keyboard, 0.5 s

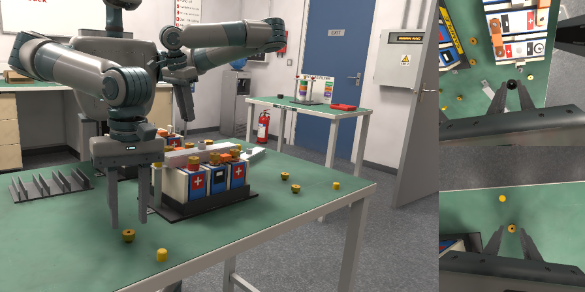R -163 327 625, 0 100 0, -88 0 -47, 44. L -96 213 1157, 20 96 17, -68 1 74, 28. Base. Camera 378, 1 26 97, 100 -5 0

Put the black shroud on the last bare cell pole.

R> a1 s1 L> a88 f6 w8 x5
